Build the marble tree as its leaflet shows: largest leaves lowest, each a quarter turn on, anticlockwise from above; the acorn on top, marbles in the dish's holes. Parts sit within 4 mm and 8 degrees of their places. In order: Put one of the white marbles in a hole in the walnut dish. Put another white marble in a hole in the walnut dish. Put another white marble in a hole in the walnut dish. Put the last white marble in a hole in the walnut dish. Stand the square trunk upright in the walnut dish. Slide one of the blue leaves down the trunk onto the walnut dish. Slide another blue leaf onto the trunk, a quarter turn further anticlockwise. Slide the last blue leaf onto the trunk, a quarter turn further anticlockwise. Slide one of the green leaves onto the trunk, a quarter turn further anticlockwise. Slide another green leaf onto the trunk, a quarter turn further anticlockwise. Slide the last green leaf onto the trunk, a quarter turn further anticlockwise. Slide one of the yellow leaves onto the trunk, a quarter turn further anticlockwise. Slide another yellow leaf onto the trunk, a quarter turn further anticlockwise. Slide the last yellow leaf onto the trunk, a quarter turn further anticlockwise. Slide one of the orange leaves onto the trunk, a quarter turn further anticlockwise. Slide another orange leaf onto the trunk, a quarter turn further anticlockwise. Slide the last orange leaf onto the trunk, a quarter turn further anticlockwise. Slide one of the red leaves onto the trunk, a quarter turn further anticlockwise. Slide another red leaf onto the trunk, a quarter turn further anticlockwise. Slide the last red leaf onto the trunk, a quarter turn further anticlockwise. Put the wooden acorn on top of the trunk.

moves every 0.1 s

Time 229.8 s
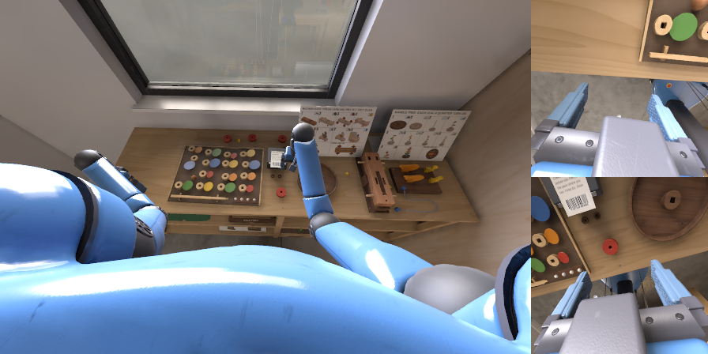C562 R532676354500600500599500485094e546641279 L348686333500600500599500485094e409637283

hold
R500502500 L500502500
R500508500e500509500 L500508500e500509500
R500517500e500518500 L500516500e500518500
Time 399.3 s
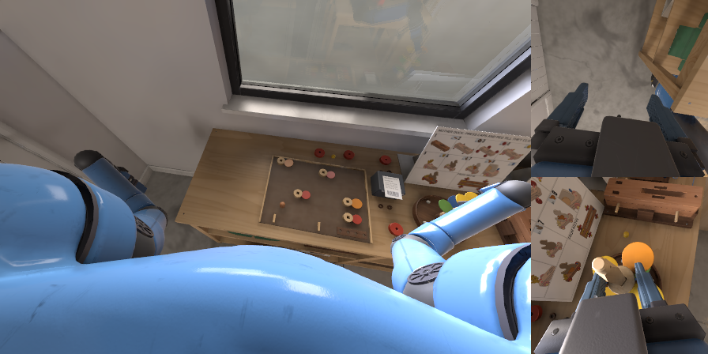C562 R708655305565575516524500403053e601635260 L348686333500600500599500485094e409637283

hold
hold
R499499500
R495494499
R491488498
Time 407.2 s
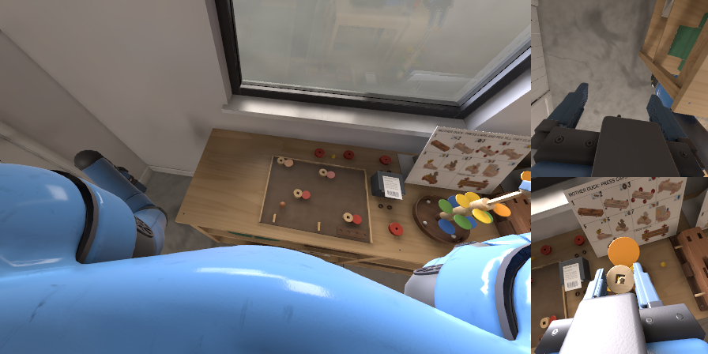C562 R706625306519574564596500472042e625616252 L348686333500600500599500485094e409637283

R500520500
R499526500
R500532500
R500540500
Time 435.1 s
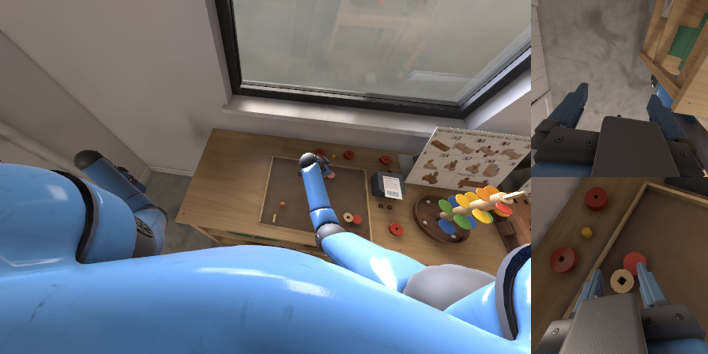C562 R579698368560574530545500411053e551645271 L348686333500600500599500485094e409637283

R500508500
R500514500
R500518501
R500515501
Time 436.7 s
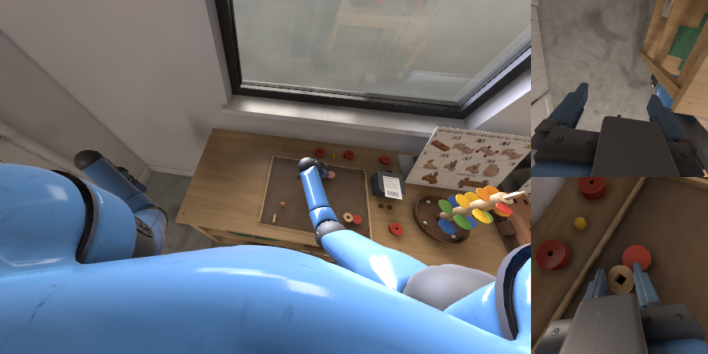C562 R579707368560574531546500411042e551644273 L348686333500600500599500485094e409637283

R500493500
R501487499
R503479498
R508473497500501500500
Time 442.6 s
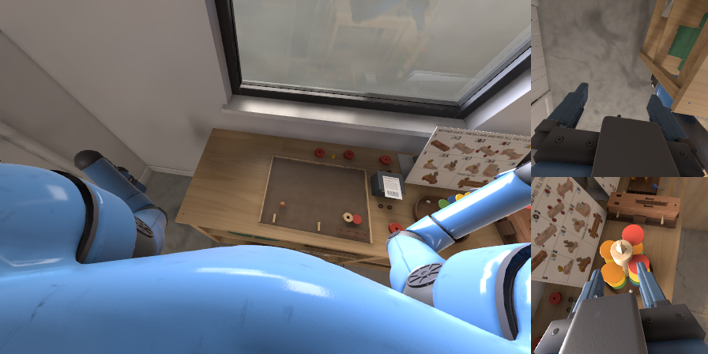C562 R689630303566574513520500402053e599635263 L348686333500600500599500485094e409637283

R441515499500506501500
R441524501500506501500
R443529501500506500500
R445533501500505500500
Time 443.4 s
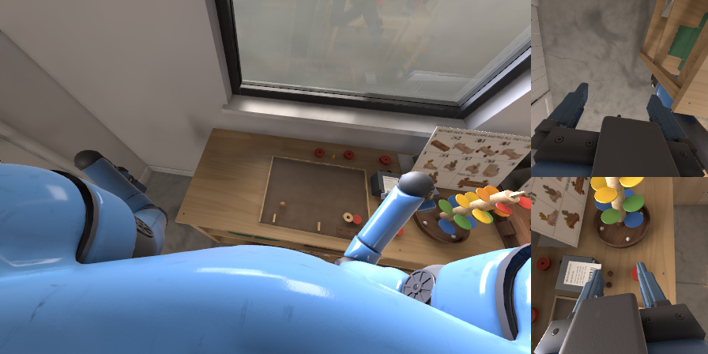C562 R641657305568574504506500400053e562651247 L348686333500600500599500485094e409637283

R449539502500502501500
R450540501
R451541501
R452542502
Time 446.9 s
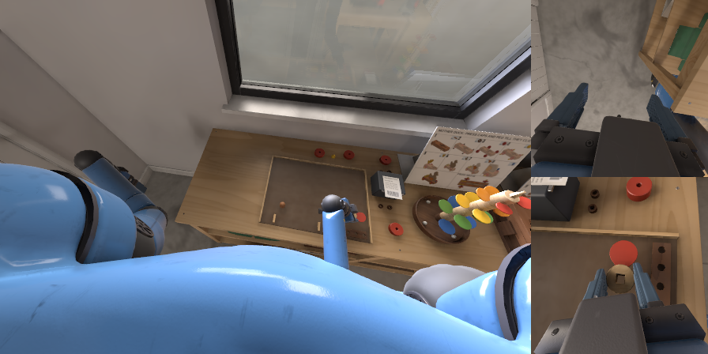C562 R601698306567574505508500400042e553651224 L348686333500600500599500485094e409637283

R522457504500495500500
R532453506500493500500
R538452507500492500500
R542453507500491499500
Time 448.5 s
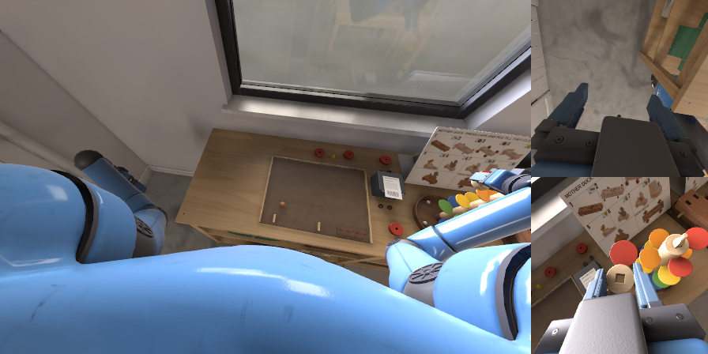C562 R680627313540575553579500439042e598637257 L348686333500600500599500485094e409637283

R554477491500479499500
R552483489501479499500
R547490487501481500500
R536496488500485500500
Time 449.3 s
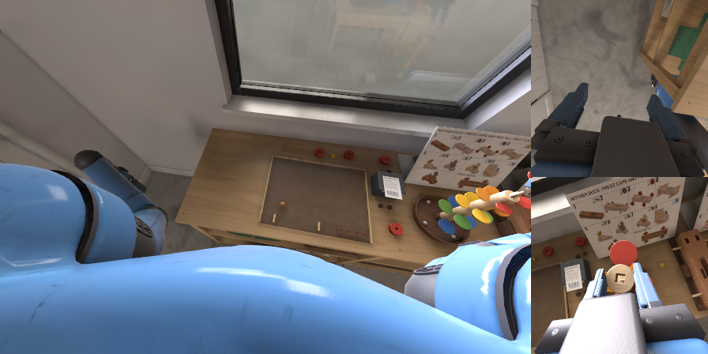C562 R706621306519574564596500472042e626614252 L348686333500600500599500485094e409637283

hold
hold
R500507500500499501500
R499513499
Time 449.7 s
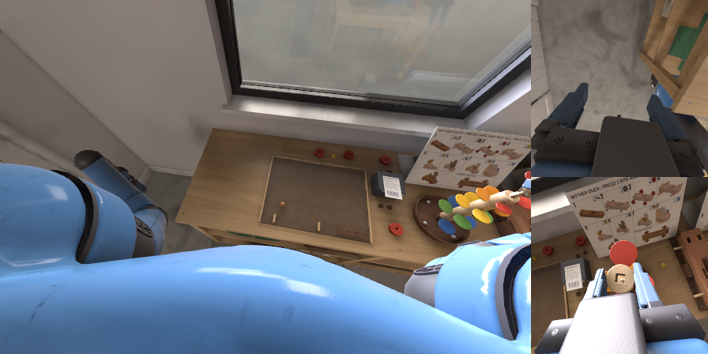C562 R706623306518574565596501473042e626614253 L348686333500600500599500485094e409637283

R499515499
R500515499
R500516500
R500515500
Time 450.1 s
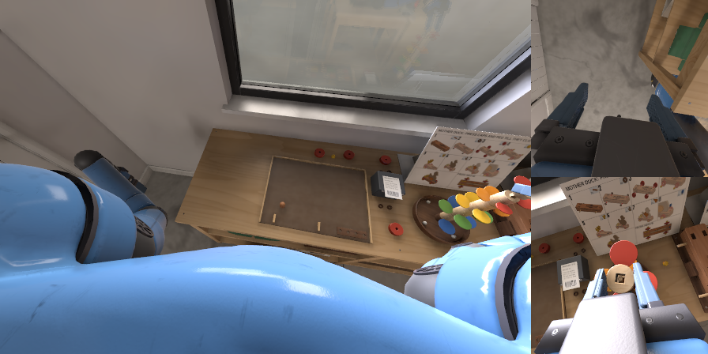C562 R706630306518574565596501473042e624617252 L348686333500600500599500485094e409637283

R500513500
R500511500
R500507500
hold
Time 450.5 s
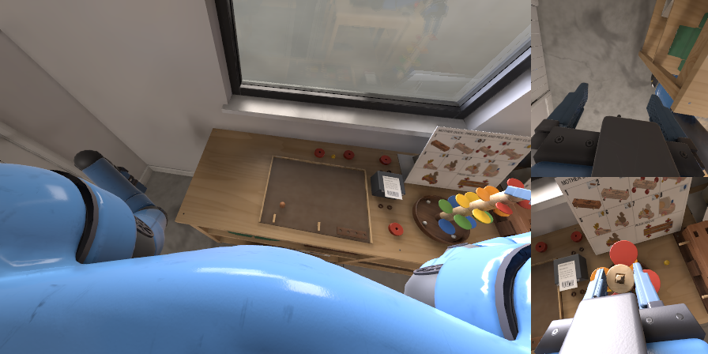C562 R706634306518574565596501473042e623619252 L348686333500600500599500485094e409637283

hold
R500499500500500500510
R500499500500500500508
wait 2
R500499499
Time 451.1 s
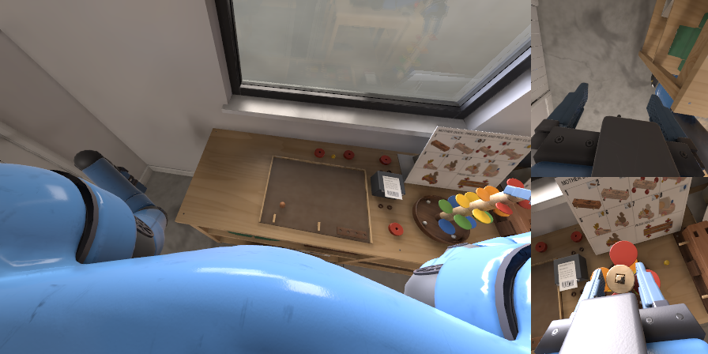C562 R706634306518574564596501473050e623618252 L348686333500600500599500485094e409637283

R499494496
R497488492
R493484490
R487482490
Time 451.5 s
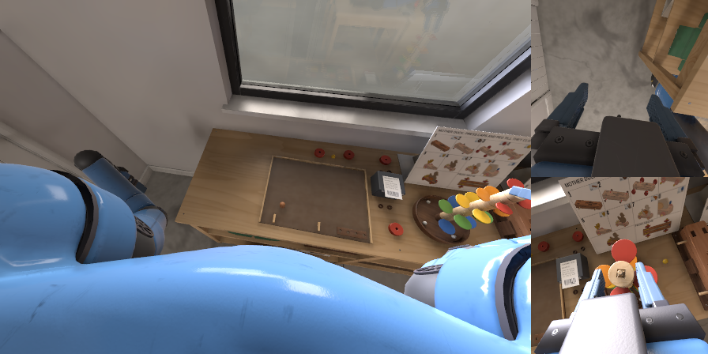C562 R704629303518574565596500473050e623619251 L348686333500600500599500485094e409637283

R472484494501499499500
R456489499502497499500
R444497504502496500500
R437504508502496500500
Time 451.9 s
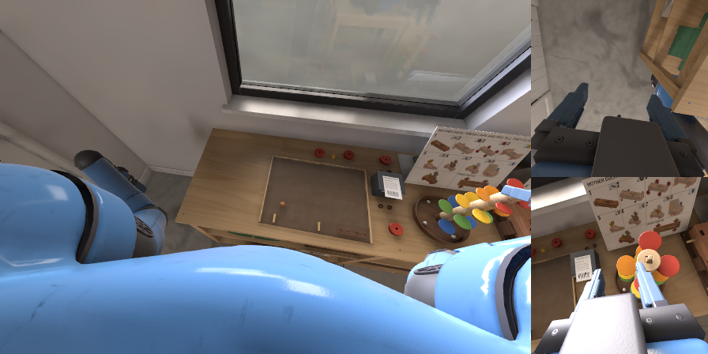C562 R687624302517573567597500475050e613628249 L348686334500600500599500485094e409637283

R434510511501495501500
R435514511500494501500
R436517511500494501500
R436518511500495501500
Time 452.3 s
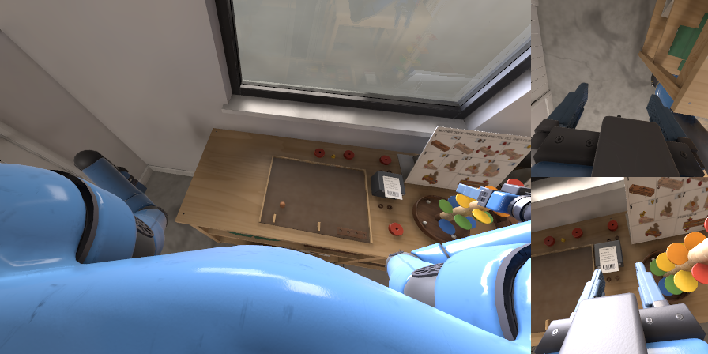C562 R659630307512572568598500482050e595641249 L348686333500600500599500485094e409637283

R437519511499495501500
R437521511499494501500
R436522511498494501500
R437523510498495500500
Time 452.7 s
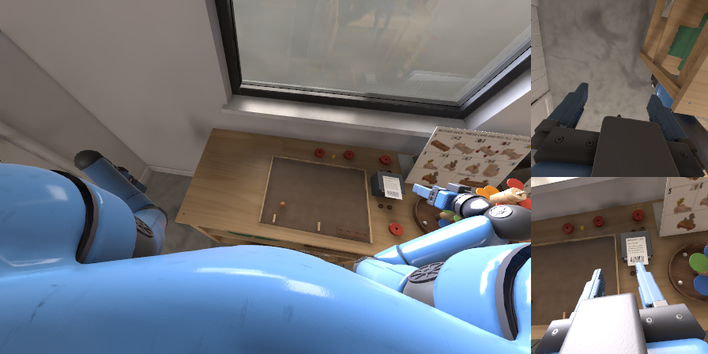C562 R631639312507574567599500489050e574649246 L348686333500600500599500485094e409637283

R438523510498494500500
R438523509498494501500
R438524508498494501500
R439525508497494501500
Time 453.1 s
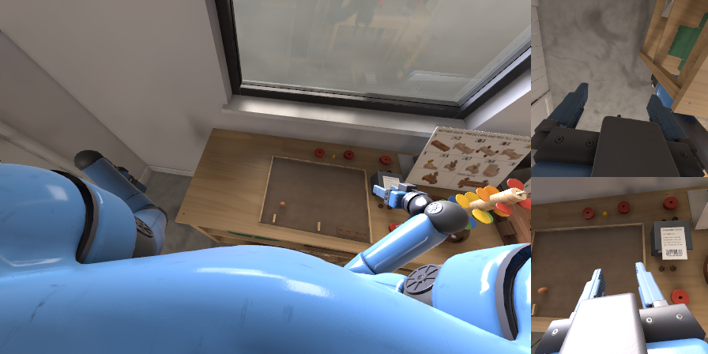C562 R604649316502576565600500497050e554652236 L348686333500600500599500485094e409637283

R439525507497494500500
R439526507497495500500
R439526507497495501500
R440527506497494501500
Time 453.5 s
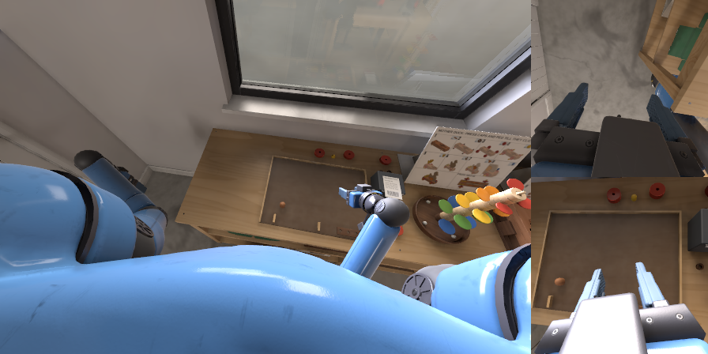C562 R577661320497579561600500505050e546650220 L348686333500600500599500485094e409637283

R441528506497494500500
R440530506496494500500
R440530505496494500500
R441531505496494500500
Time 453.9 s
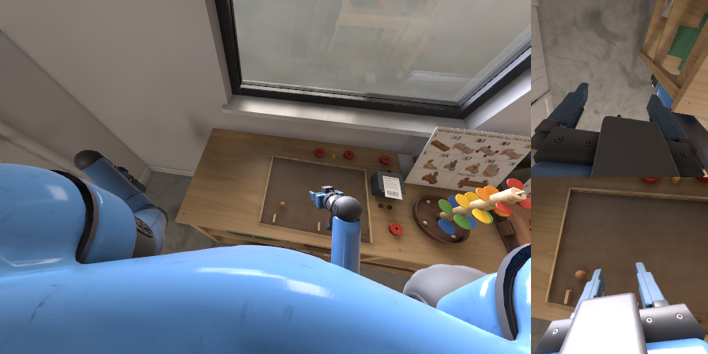C562 R551673322493583556599500514050e554649213 L348686334500600500599500485094e409637283

R442534505496494500500
R445535504497494500500
R451536502497495500500
R461534502497496501500
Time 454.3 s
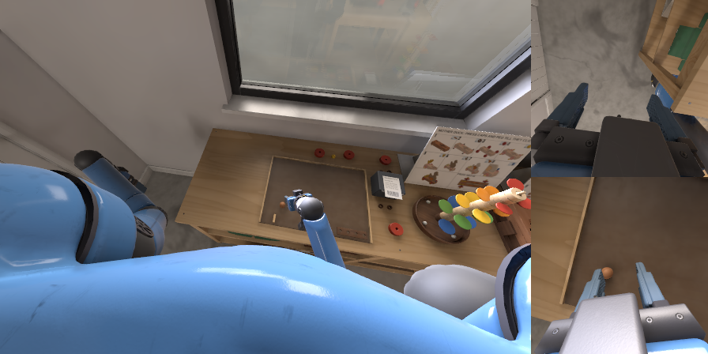C562 R527688323490586551598499521050e560650219 L348686333500600500599500485094e409637283

R474527501498497501500
R486518500
R494509500499499500500
hold
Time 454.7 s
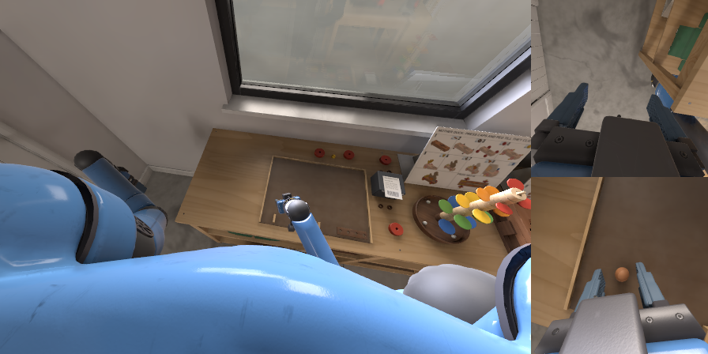C562 R520697323488587548597500524050e560651222 L348686333500600500599500485094e409637283

hold
hold
R500505501
R500511501
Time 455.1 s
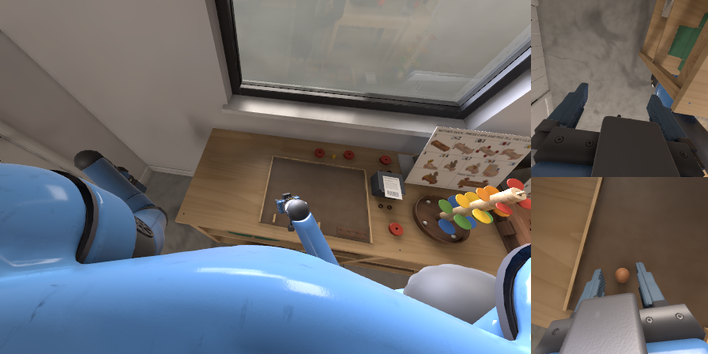C562 R519699324488587548597500525050e560651223 L348686333500600500599500485094e409637283

R500518501
R500523501
R500521501
R500514500
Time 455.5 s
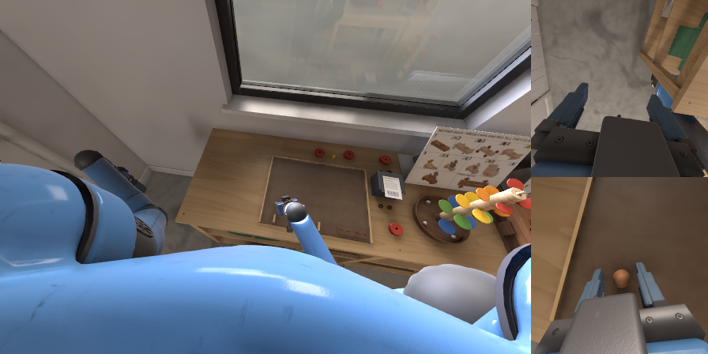C562 R519707324488587548597500525050e560651223 L348686333500600500599500485094e409637283

R501506500
hold
R500500499
hold
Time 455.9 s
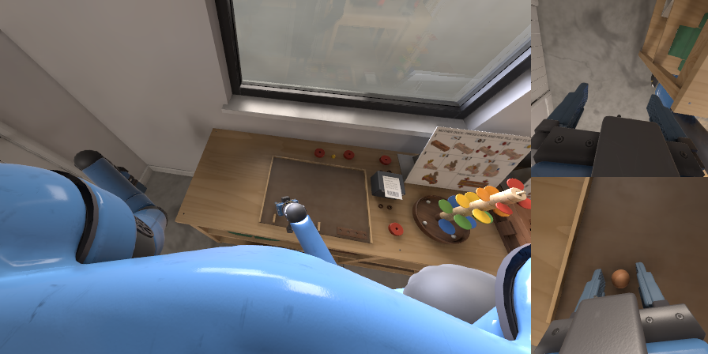C562 R519708324488587548597500525050e560651223 L348686333500600500599500485094e409637283

R500500500500500500460
R500500500500500501460
R500499500500500501460
R500499500500500500460
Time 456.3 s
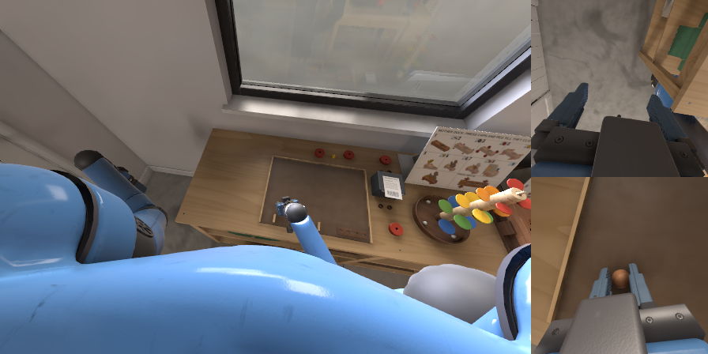C562 R519708324487587548597501524027e560651223 L348686333500600500599500485094e409637283

R500500500500500500470
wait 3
R500499500
R500493500
R501485500
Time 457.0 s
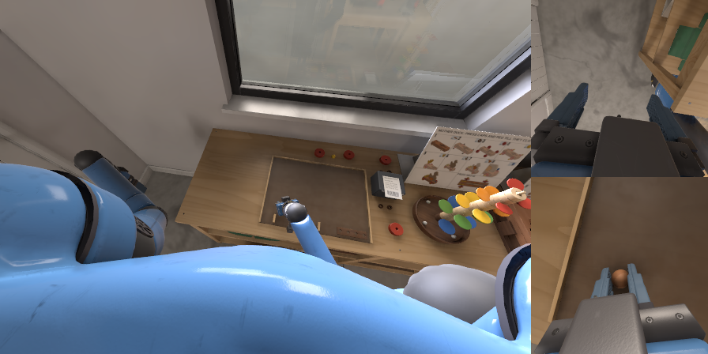C562 R519707324487587548597501524026e560651223 L348686333500600500599500485094e409637283

R505480500500501499500
R511477501500502499500
R524473502500505500500
R539469503500508500500
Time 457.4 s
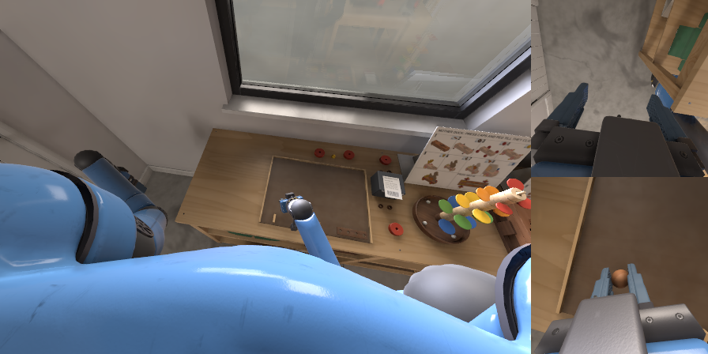C562 R525697325489587549598501521026e560650221 L348686333500600500599500485094e409637283

R551468504500510500500
R557470503500511500500
R561471503500512499500
R562472503500513499500
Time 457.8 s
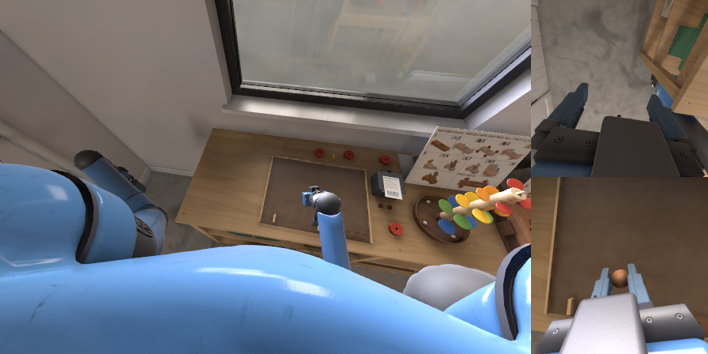C562 R549683326496587550600501505026e555650219 L348686333500600500599500485094e409637283

R562473502500513499500
R563474501500513499500
R563475501500513499500
R564474500500514499500
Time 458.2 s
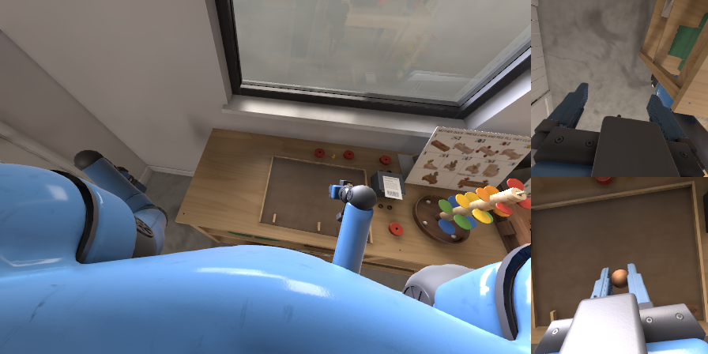C562 R577672326506586550599501486026e551651226 L348686333500600500599500485094e409637283

R564474499499514499500
R564474499499513499500
R563474498500513500500
R563474497500513500500
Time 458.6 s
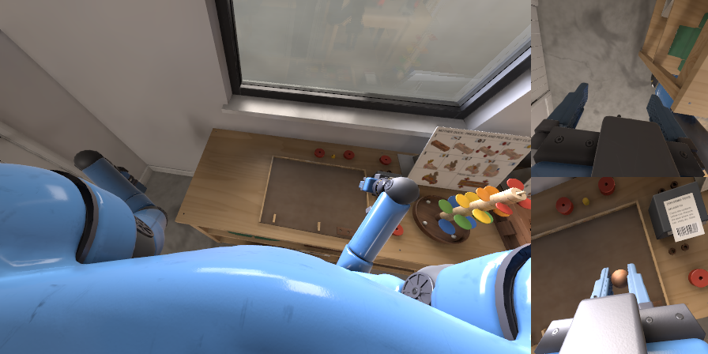C562 R604660325515587548594501467026e557652241 L348686333500600500599500485094e409637283

R564474497499513499500
R563473496499513499500
R563473495500513500500
R563473494500513500500
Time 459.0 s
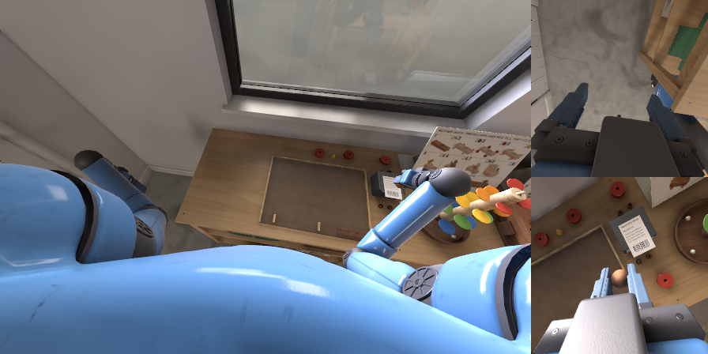C562 R631649323524587543587501450026e573648254 L348686333500600500599500485094e409637283

R562472492500513499500
R561472491500513499500
R561473490500513499500
R561473489500513500500
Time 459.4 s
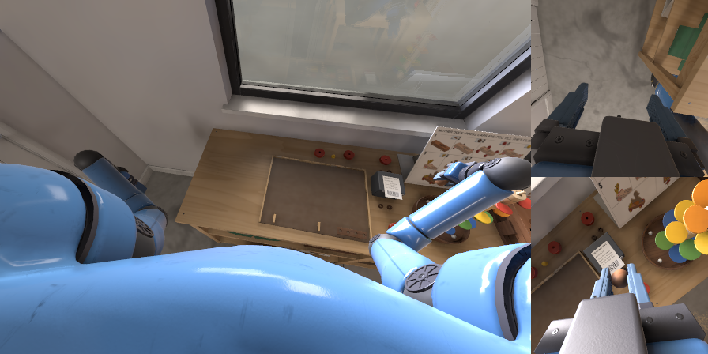C562 R659637319532587538575501434026e591639263 L348686333500600500599500485094e409637283

R561473489500513500500
R561473487500513499500
R561475485500512499500
R560478483500512499500
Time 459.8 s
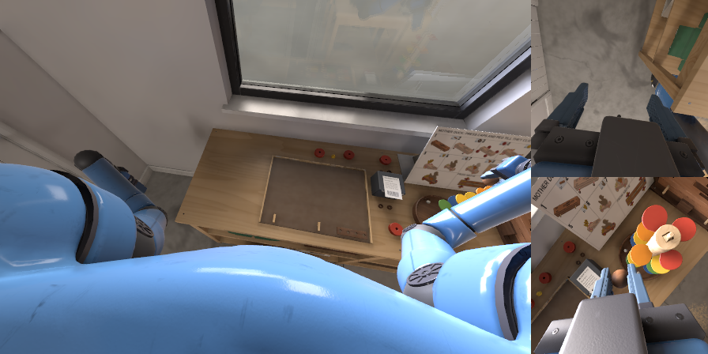C562 R685626313538587531561501421026e609626266 L348686333500600500599500485094e409637283

R555484482500511499500
R548492482500510499500
R532501487500507499500
R517507493
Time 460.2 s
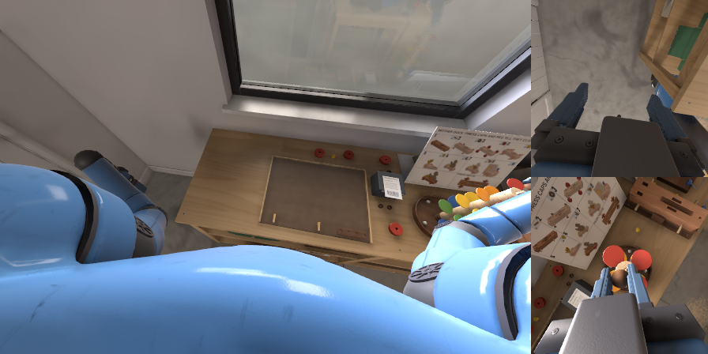C562 R706622306543587525550501413026e620616265 L348686334500600500599500485094e409637283

R506507497500501500500
hold
hold
hold
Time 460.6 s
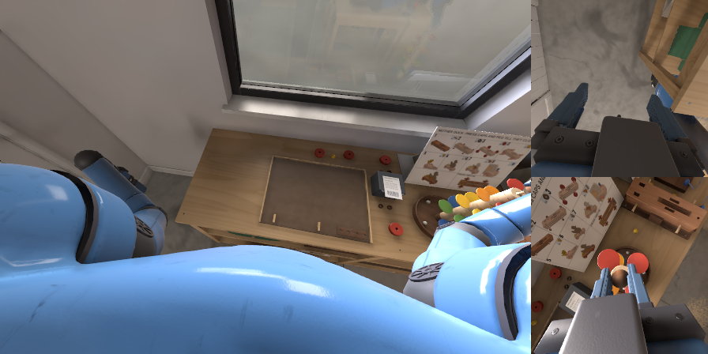C562 R707624305543587524549500413026e620616264 L348686333500600500599500485094e409637283

R499505500
R499510500
R499510500
R500508500500500499500
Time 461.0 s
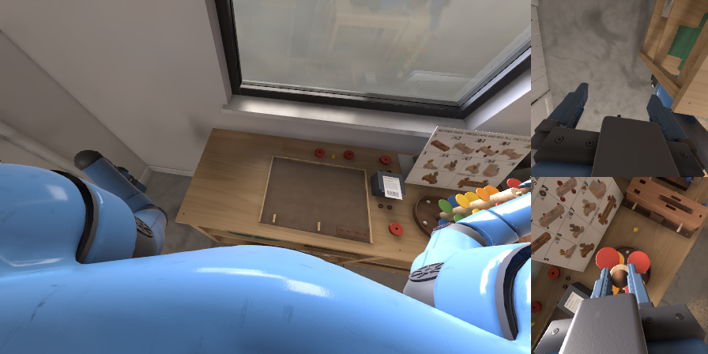C562 R707627305543587524549501413026e619618264 L348686333500600500599500485094e409637283

R500507500
R500507500
hold
hold
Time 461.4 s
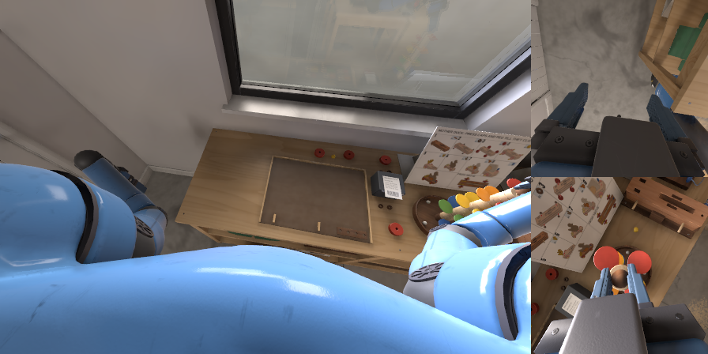C562 R707629305544587524549500413026e618619264 L348686333500600500599500485094e409637283

hold
R500500500500500500533
hold
hold
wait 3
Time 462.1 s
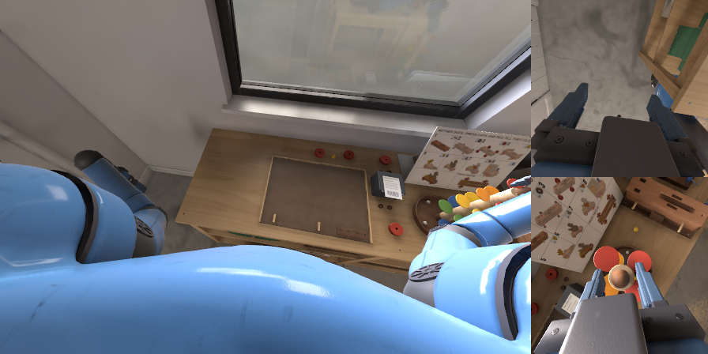C562 R707630305544587524549500413056e618619264 L348686333500600500599500485094e409637283

hold
hold
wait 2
R498498499
R495494497
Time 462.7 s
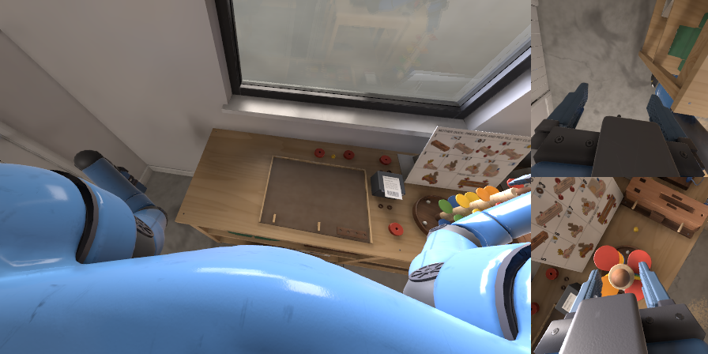C562 R706629305544587524549500413059e618619264 L348686333500600500599500485094e409637283

R490488494
R485481491
R478478486502500496500
R470479481506500489500
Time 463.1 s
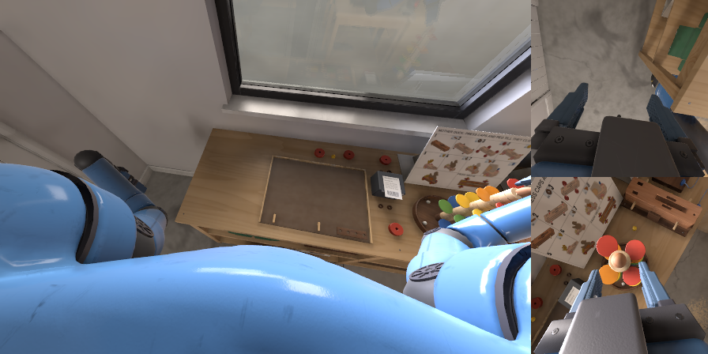C562 R698621300548584527549500413059e616622262 L348686333500600500599500485094e409637283

R464481478509500484500
R459482476511500480500
R459484477512500480500
R464487481510500483500
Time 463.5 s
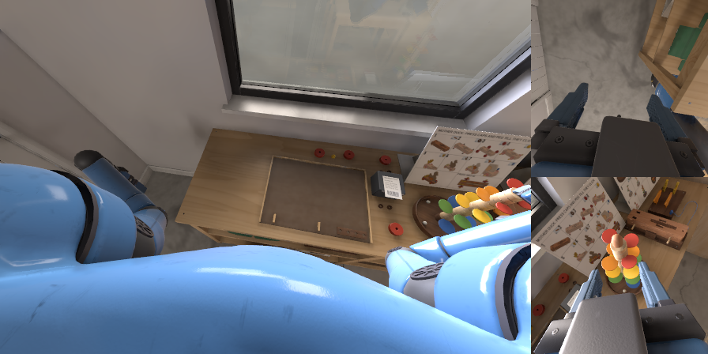C562 R681613290569561538549500413059e598639252 L348686334500600500599500485094e409637283

R473490485508500487500
R482494491505500491500
R491497495502500495500
hold
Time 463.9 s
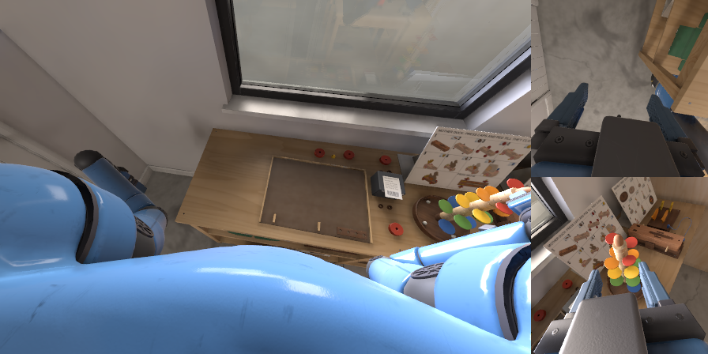C562 R674611287576550542549500413059e585646247 L348686333500600500599500485094e409637283

hold
hold
hold
hold
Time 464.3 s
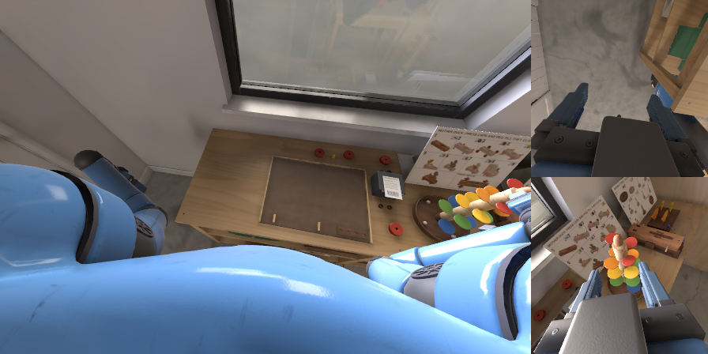C562 R674611287576550542549500413059e585646247 L348686333500600500599500485094e409637283

hold
hold
R500500500
hold
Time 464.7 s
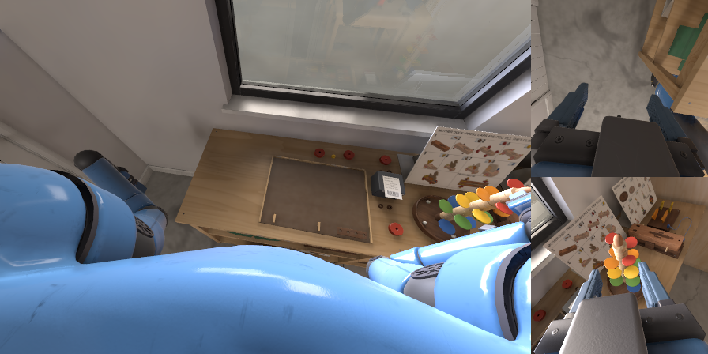C562 R674611287575550542549500413059e585646247 L348686333500600500599500485094e409637283

done
